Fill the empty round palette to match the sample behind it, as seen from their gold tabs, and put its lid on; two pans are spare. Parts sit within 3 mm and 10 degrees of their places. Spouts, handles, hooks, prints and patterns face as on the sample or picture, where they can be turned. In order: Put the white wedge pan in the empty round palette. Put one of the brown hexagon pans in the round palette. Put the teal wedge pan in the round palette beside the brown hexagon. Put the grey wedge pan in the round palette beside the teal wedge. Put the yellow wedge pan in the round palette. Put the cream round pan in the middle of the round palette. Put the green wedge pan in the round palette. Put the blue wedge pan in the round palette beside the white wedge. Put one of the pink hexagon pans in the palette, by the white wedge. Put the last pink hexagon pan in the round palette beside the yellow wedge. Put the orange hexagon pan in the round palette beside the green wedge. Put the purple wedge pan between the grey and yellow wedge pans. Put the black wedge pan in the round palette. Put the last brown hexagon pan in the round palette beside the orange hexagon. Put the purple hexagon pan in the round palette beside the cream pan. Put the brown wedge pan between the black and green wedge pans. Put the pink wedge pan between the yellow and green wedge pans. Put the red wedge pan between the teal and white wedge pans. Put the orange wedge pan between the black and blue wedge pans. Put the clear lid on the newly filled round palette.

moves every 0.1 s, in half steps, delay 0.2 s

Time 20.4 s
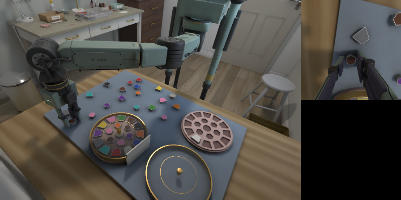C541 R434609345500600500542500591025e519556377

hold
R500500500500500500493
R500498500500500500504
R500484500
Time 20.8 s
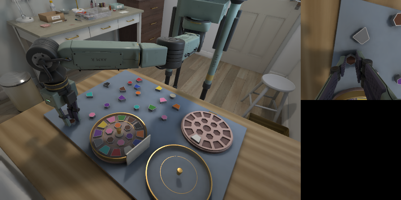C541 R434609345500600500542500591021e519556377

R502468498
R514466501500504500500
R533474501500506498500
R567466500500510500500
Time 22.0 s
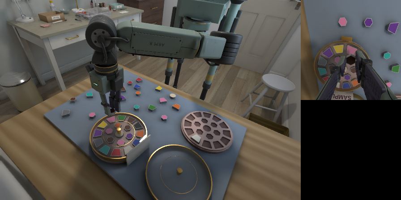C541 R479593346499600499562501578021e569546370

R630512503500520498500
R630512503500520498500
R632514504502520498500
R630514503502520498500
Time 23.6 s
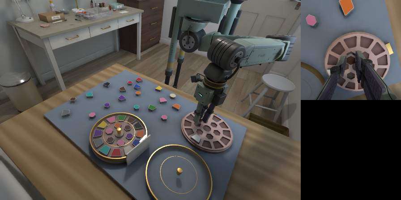C541 R551602347500600500587500549021e625553397

R500518500
R500512500
hold
hold
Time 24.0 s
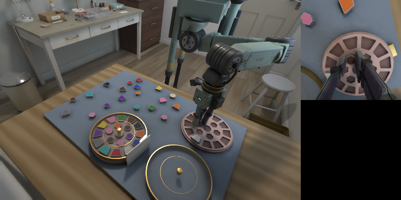C541 R551607347500600500587500549021e626555397

R500500500500500500511
hold
hold
hold
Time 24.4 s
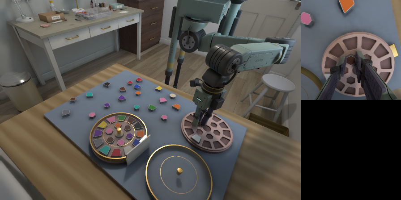C541 R551607347500600500587500549022e626555397

hold
hold
R500498500
R500486500
R498474502
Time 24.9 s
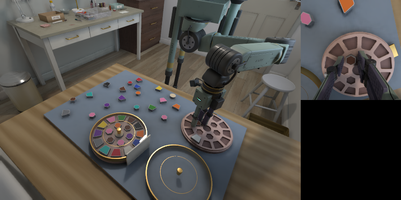C541 R551607347500600500587500549032e626555397

R484476507
R465488513500502500500
R430494522500504500500
R399496532500504500500
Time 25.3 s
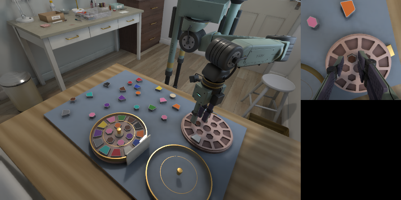C541 R548602349500600500587500549032e624553396

R381496540500504500500
R377498541500504500500
R377500541
R377502541500504502500
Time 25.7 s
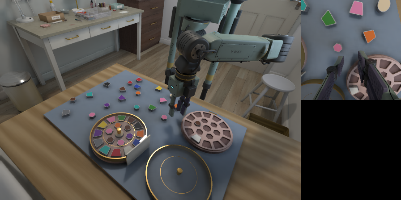C541 R527602356501600500589499546032e614550387

R379502542500504502500
R381502540502504502500
R379504540502504502500
R377504541500504500500
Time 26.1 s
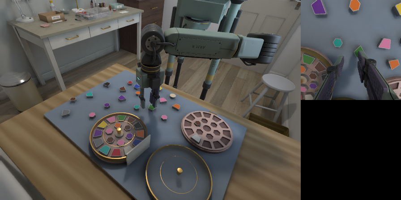C541 R497602366500600500590500544032e587546374

R377506541500504500500
R379506540500504502500
R379506540500504502500
R379506540500504502500
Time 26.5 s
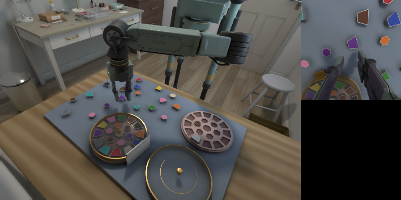C541 R470603375501600500591499541032e560546370

R381508538500504502500
R390508536500504502500
R417506527498504502500
R450504514
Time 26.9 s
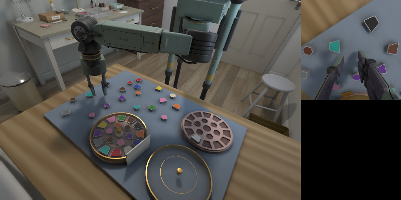C541 R448604383501600501592499539032e540546372

R477502503
hold
hold
hold
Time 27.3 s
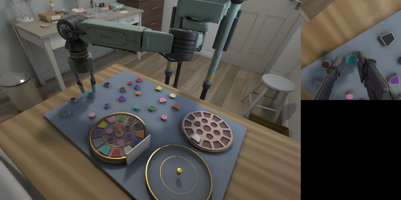C541 R438605386501600500593499537032e527548375

hold
hold
R500508500
R500516500
R500520500
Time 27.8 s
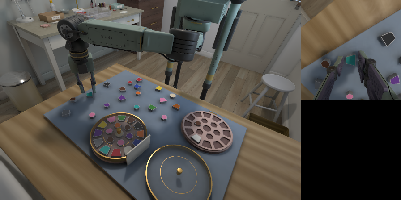C541 R438605386500600500593500537032e528548375

R500518498
R500512498
R500504500
hold
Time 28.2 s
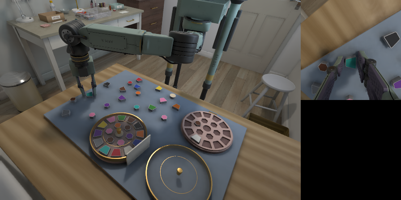C541 R438609386500600500593500537032e528550375

hold
R500500500502500500488
hold
R500500500500500500500
hold
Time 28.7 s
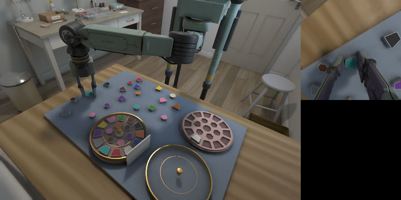C541 R438609386500600500593500537031e528550375

hold
R500500500500500500493
R500490500500500500504
R500474500
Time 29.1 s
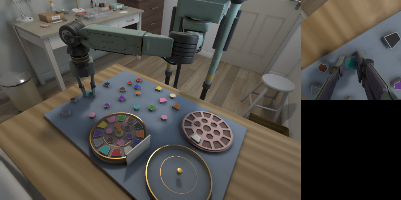C541 R438609386500600500593500537025e528550375

R507468495500496500500
R520476492500486500500
R546484483500468500500
R580482470500446500500
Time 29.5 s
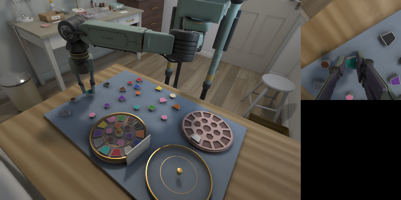C541 R439605386500600500592500540025e530547375

R602482460500432500500
R612484456500424500500
R611486458502422498500e612494493
R613486459502422498500e611506497
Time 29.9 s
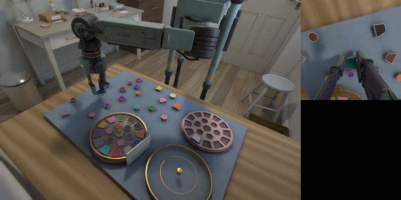C541 R457601379499600499568501574025e551541372

R614488455500422498500
R612488456500422498500
R614492457500422498500e603488526
R614500457502422498500e602518522
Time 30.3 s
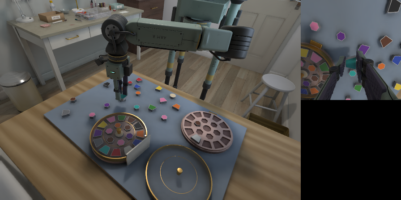C541 R482598369499600499515501599025e575540373

R615504457502420498500e600520528
R611506458500424498500
R612506456498422498500
R614508457500422500500
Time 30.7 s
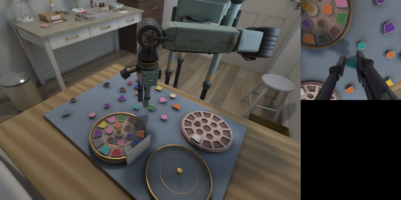C541 R503598361500600500464499593025e592542377

R611510458500424500500
R609512458500426498500
R587512467500440498500
R556514479500460500500
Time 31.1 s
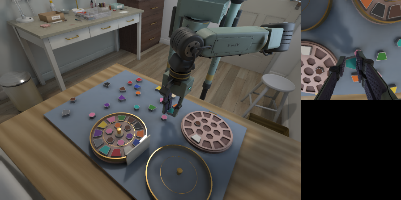C541 R528600351499600500418499558025e610541388

R529512488498478500500
R511506494
hold
hold
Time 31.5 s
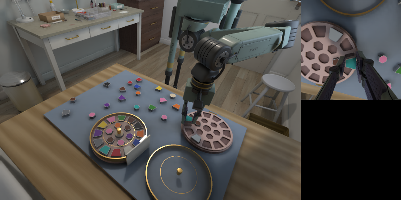C541 R542602346500600500404500527025e618540395

hold
R498510500
R498518500
R498522500
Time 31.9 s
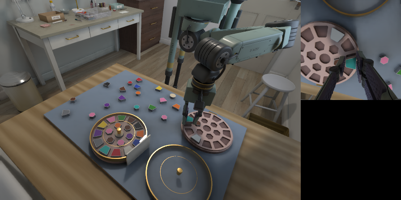C541 R542603345500600500404500527025e618540395

R500520500
hold
hold
R500502500
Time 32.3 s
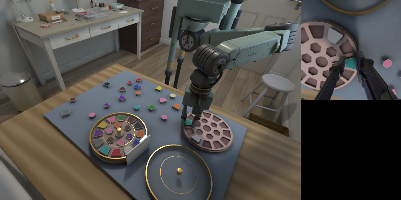C541 R541607345500600500404500528025e618542394

hold
R500502500500500500510
R500502500500500500503
R500498500
R500484500
R498474502
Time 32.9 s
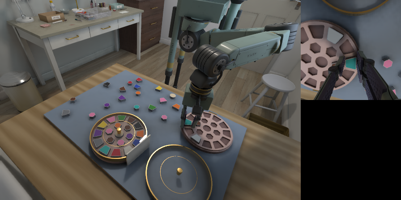C541 R541607345500600500404500528031e618542394

R483476503500498500500
R463486502500494500500e474498478
R427490505500490500500e457520454
R396488510500488500500e433516441
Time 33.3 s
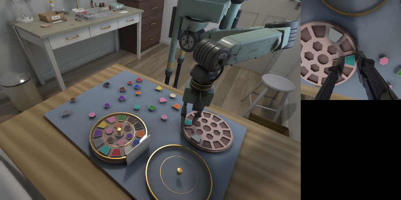C541 R540603346500600500404500527028e617540394

R379488513500486500500
R377488513500484500500
R375492512500484500500
R373496512500484500500
